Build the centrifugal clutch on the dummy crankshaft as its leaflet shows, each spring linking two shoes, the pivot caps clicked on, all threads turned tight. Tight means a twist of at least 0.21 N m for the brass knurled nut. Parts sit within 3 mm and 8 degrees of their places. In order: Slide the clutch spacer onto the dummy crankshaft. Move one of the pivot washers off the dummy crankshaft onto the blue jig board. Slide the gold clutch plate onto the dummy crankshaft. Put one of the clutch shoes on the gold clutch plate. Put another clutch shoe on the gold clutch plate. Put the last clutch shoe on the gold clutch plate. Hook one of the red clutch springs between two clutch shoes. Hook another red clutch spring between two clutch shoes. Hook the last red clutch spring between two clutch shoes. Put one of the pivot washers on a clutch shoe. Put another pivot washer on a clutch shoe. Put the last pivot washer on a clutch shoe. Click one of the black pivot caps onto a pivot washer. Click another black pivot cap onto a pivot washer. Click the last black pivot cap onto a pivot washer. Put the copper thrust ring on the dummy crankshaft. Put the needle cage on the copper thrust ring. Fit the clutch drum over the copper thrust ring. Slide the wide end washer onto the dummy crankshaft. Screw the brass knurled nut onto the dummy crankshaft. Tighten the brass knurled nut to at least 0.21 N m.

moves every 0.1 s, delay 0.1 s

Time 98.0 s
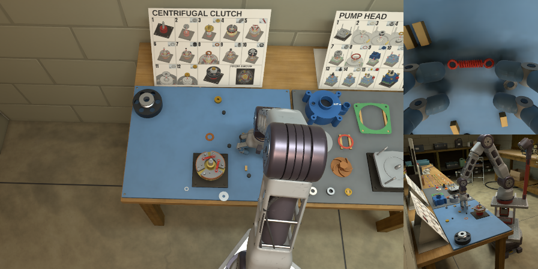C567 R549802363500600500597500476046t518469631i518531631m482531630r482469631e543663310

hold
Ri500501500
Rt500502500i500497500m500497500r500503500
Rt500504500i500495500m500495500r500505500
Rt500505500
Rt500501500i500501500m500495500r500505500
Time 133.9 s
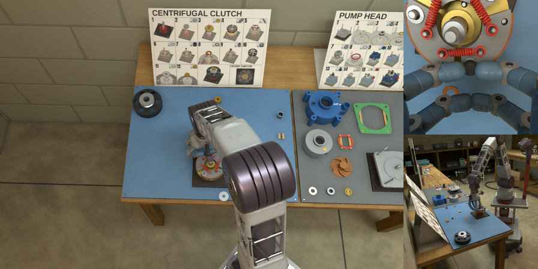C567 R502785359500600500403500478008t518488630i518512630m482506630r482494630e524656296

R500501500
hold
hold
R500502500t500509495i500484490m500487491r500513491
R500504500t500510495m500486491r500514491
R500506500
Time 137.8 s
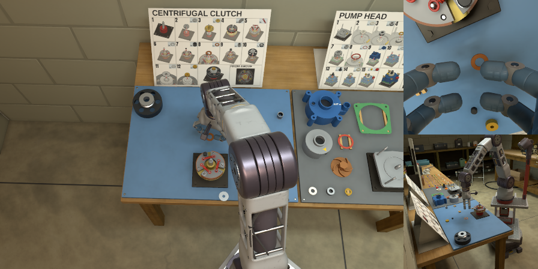C567 R511781375499600500413500549018t518483631i518517631m482517631r482483631e528660305

R512509522500530500500
R512510522501530500500
R513510522501531500500
R512509522500530500500
R512510522500530500500
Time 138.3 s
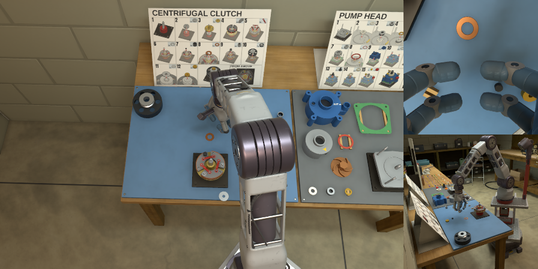C567 R518786387499600500454500589018t518483631i518517631m482517631r482483631e530666315

R512511521500530499500
R512512520500530499500
R511514520501529500500
R510516518501527500500
R507516512500518500500
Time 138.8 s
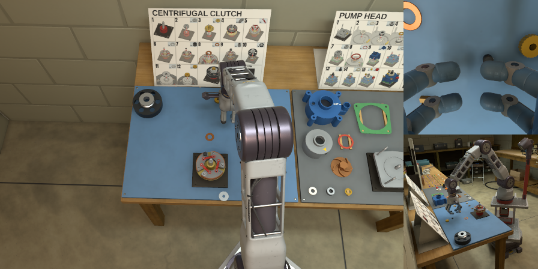C567 R524793398500600500508500600018t518483631i518517631m482517631r482483631e532673325

R503515506500509500500
R501509502
hold
hold
hold
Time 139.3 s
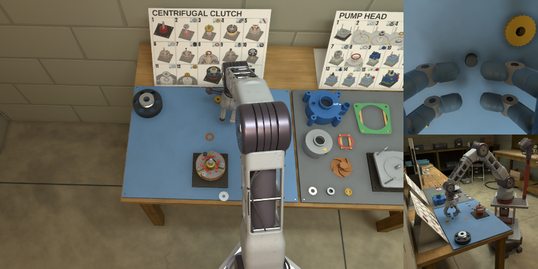C567 R525798401500600499520501598018t518483631i518517631m482517631r482483631e532676328

R500506500
R500512501
R500513501
R500508500
R500504500
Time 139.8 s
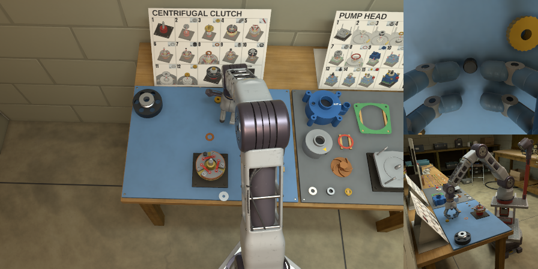C567 R525802401500600499520501598018t518483631i518517631m482517631r482483631e532678330

hold
Rt500502500i500498500m500498500r500502500
Rt500505500i500495500m500495500r500505500
Rt500505500i500495500m500495500r500505500
Rt500504500i500495500m500495500r500505500
Rt500498500i500500499m500495500r500505500
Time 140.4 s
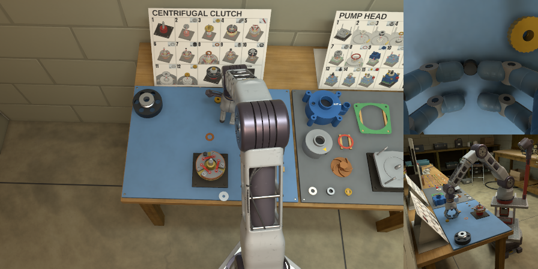C567 R525803401500600500520501598011t518487631i518514631m482513631r482487631e532678331

Rm500495500r500505500
Rm500495500r500505500
Rt500501500m500497500r500503500
Rt500505498i500494498m500496497r500504497
Rt500508496i500489495m500491494r500509494
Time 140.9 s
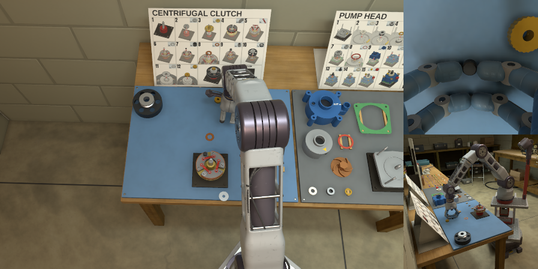C567 R525803401500600500520501598012t518486631i518514630m482507631r482493631e532678331

Rt500509495i500487493m500488492r500511492
Rm500489493
Ri500487493r500511493
Rt500508496
hold
R500500499
R499495495
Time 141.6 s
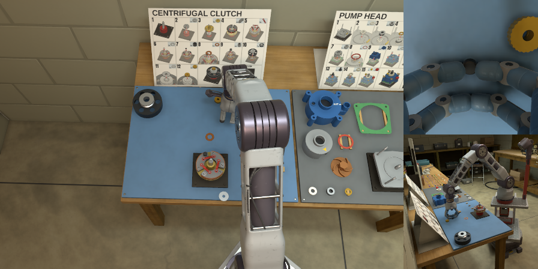C567 R525802401500600500520501598008t518488630i518512630m482506630r482494629e532678331

R499489489
R499483477500501500500
R498481464500502500500
R497480455500503500500
R497480451500503500500
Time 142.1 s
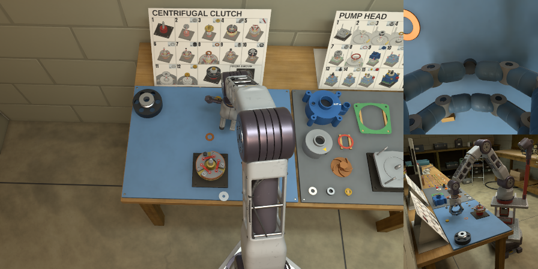C567 R524794386500600500523500597008t518488630i518512630m482506630r482494629e532667318

R497480448500503500500
R496481448
R496482448499502500500
R497483448499503500500
R497486452499503500500
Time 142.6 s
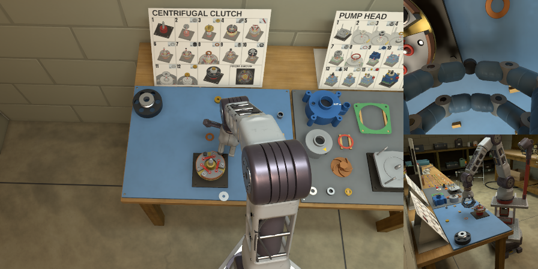C567 R522784358500600501527499596008t518488630i518512630m482506630r482494629e533654292

R497489458
R498495470
R499501481
R500503492
hold
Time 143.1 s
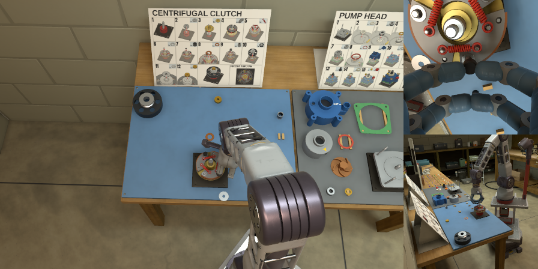C567 R522782344500600500529500596008t518488630i518512630m482506630r482494629e534651280

hold
hold
R500502500
R500503500
R500504500
R500504500
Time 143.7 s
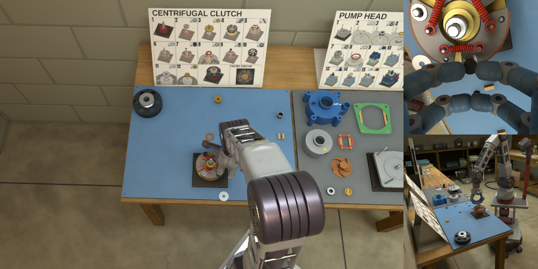C567 R522783344500600500529500596008t518488630i518512630m482506630r482494629e533651281

R500505501
R500505500
R500505500
R500503500
hold
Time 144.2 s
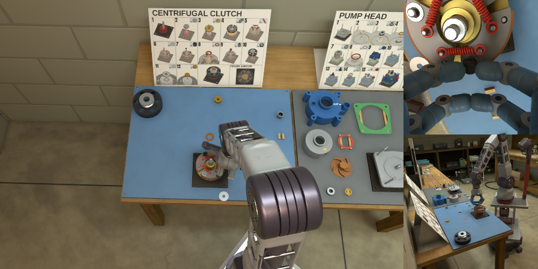C567 R522785344500600500529500596008t518488630i518512630m482506630r482494629e533651283

hold
R500501500t500509495i500485490m500488492r500512492
R500503500i500484490m500487492r500513492
R500504500m500486491r500514491
R500506500
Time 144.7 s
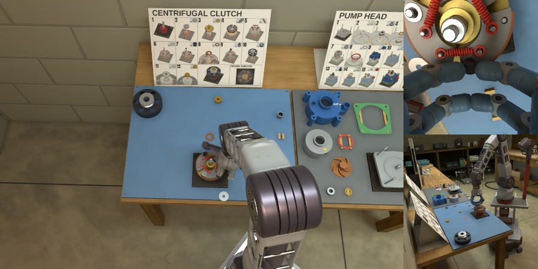C567 R522786344499600500529500596008t518488630i518512630m482506630r482494629e533652283

R500507500
R499507500
R499506500
R500500500
hold
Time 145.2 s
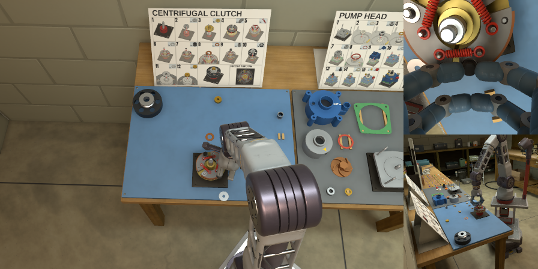C567 R522786344499600500529500596009t518487630i518512629m482506630r482494629e533652284

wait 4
R499501500t500506497i500490495m500491495r500509495
Rt500501499i500498499m500498499r500502499
Rt500499500i500501500m500501500r500499500
hold
Rt500499500i500501500m500501500r500499500
Rt500499500i500501500m500501500r500499500
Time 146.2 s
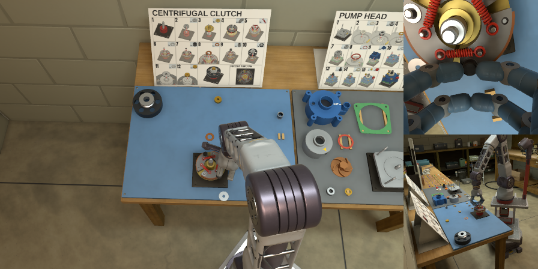C567 R521786344500600500529500596012t518486630i518513630m482507630r482492630e533652284

Rt500496500i500504500m500503500r500497500
Rt500495500i500504500
Rt500497500m500503500r500497500
Rt500501500i500500501m500506500r500495500
Rt500503500i500498500r500495500
Ri500498500
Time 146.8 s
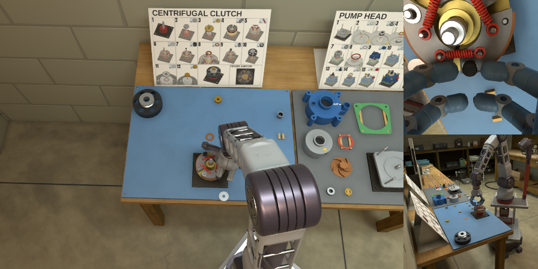C567 R521786344500600500529500596019t518482630i518517630m482513630r482487630e533652284

Ri500499500
hold
hold
R503496499500501500500t500499500i500501500m500502500r500498500
R507493497500502500500
R517497495500507500500
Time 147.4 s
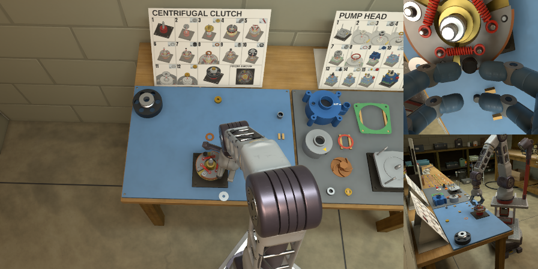C567 R523785343500600500530500595017t518484630i518516630m482516630r482484630e534651282

R526505492500514500500i500501500
R535512489500521500500
R538517488500525500500
R534520490500524499500
R525521492500521499500
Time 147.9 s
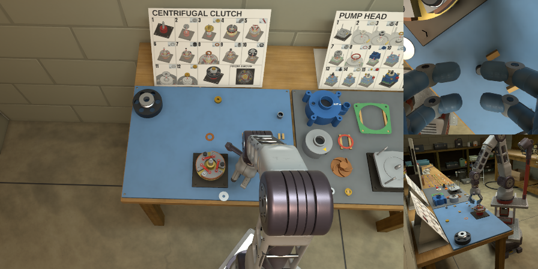C567 R540791338499600500563501578018t518483630i518517630m482517630r482483630e539652284

R514519495500514499500
R506516498500507499500
R502509499
R500503500500501500500
hold
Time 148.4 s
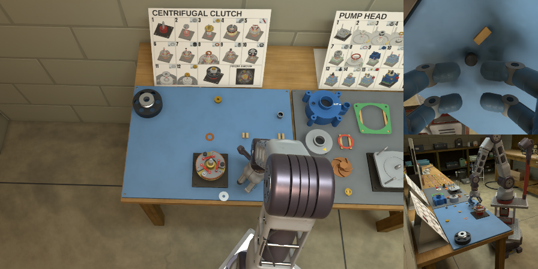C567 R544798337500600500573500568018t518483630i518517630m482517630r482483630e541653290

hold
R500506500
R500512501
R500512500
R500507500
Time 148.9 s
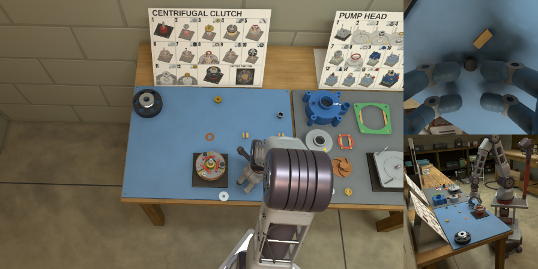C567 R544802337500600500573500568018t518483630i518517630m482517630r482483630e541655295

R500504500
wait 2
Rt500502500i500498500m500499500r500501500
Rt500505500i500495500m500495500r500504500
hold
Rt500504500i500495500m500495500r500504500
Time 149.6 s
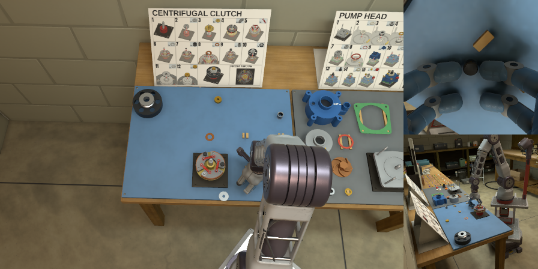C567 R544803337500600500573500568012t518487630i518514631m482515630r482485630e541655296

Rt500498500i500501500m500495500r500504500
Ri500500499m500495500r500504500
Rm500495500r500504500
Rm500495500r500504500
Rr500504500
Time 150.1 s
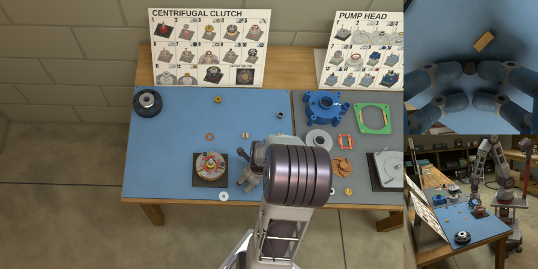C567 R544803337500600500573500568013t518485630i518514630m482508630r482490630e541655296

Rr500505500
Rt500504499i500496499m500496498r500504498
Rt500502500i500499500m500498499r500501499
Rm500499499r500501499
Rt500503499i500496498m500494497r500506497
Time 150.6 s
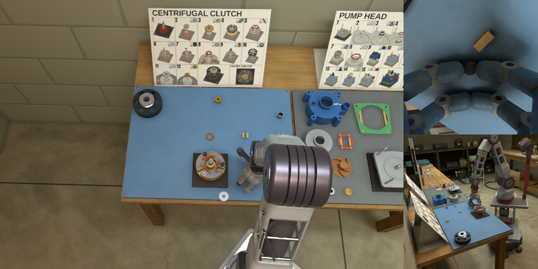C567 R544803337500600500573500568009t518487630i518513630m482505631r482493630e541655296

Rt500506497i500491495m500490494r500511494
Rt500508495i500488493m500487491r500513492
Rt500507496i500489494m500488492
Rt500508496i500488494m500487492r500513492
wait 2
R500493500
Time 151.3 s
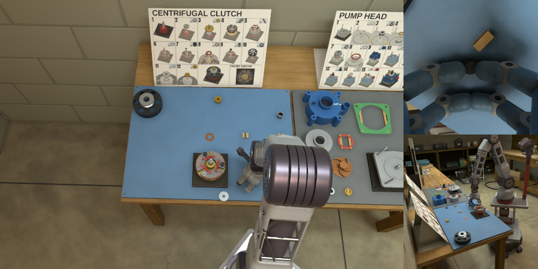C567 R544803337500600500573500568008t518488630i518512630m482505630r482494630e541655296

R499485500500502500500
R492476500500509500500
R484471501500516500500t500505497i500492496m500490495r500510495
R476470501500523500500t500503498i500495498m500493497r500507497
R471474500500527500500t500504498i500494497m500493496
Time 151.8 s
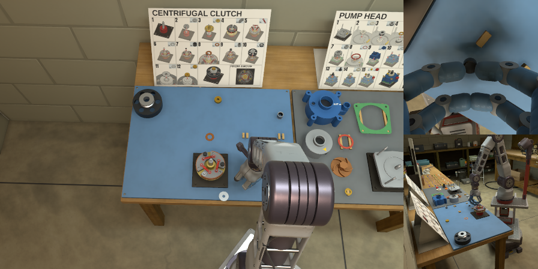C567 R539792337500600500584500555008t518488631i518512630m482505631r482494631e538651282

R468476498500529500500t500505497i500493496m500492495r500509495
R466478497499530500500i500491495m500490494r500510494
R465479495499530500500t500506496i500490494m500489493r500511493
R465481494500529501500t500507495i500489493m500488492r500512492
R465482494500529501500t500508495i500488492m500487491r500513491
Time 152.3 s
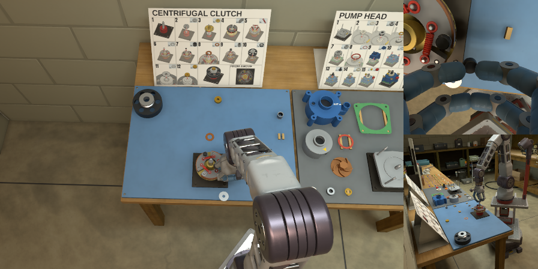C567 R523780336501600500600499509008t518488630i518512630m482505631r482494631e535649272

R464485496500530501500i500488493r500513492
R462489497500529500500
R464496496500527500500
R473508497500524501500
R483518498500519501500
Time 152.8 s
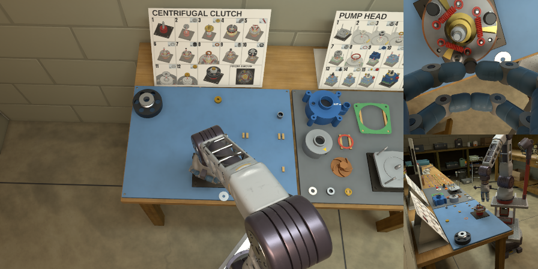C567 R502774333501600500588500453008t518488630i518512631m482505631r482494631e531649270

R492521500499512501500t500506496i500489494m500489493r500512493
R498517500500506501500t500504498i500493496m500492496r500508496
R500510500t500503498i500494496m500493496r500507496
R500503500500500500500
Ri500494497
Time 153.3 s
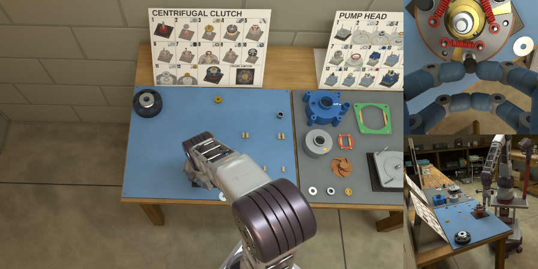C567 R499782333500600500580500440008t518488630i518512630m482505631r482494631e528650276

hold
hold
R500501501
R501503502
R501504501
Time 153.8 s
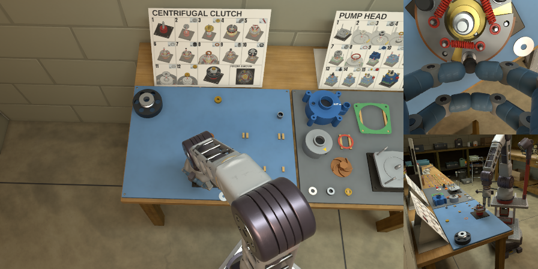C567 R499782333500600500580500440008t518488630i518512630m482505631r482494631e528650277

R500504500
R499504500
R500504500
R500504500
R500504500
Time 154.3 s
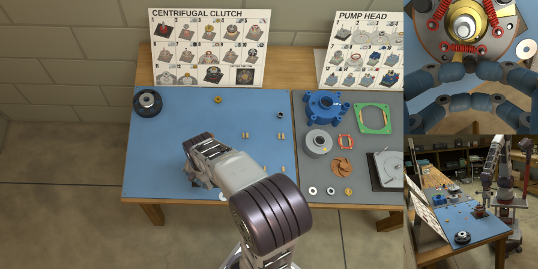C567 R499784333500600500580500440008t518488630i518512630m482505631r482494631e527651278

R500503500
hold
Rt500504498i500493496m500492495r500508495
Rt500505498i500492496m500491495r500509495
R500502500t500507497i500489494m500488493r500512493
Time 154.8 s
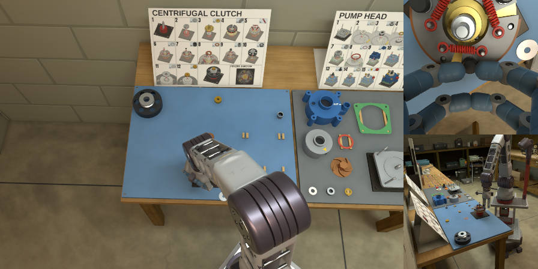C567 R499785333500600500580500440008t518488630i518512630m482505631r482494631e527651279

R500503500t500509495i500487492m500486490r500514491
R500505500t500510494i500485491m500484489r500516489
R500507500
R500508500
Rt500509495
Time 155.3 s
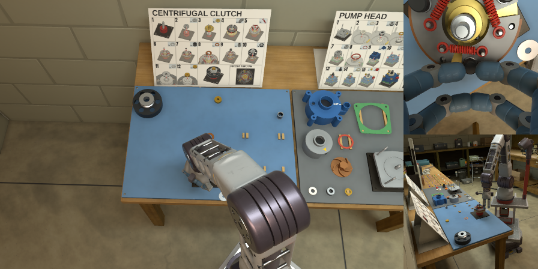C567 R499786333500600501580500440009t518488629i518513629m482505631r482494630e526651279

R500500500500500500500
hold
hold
hold
hold
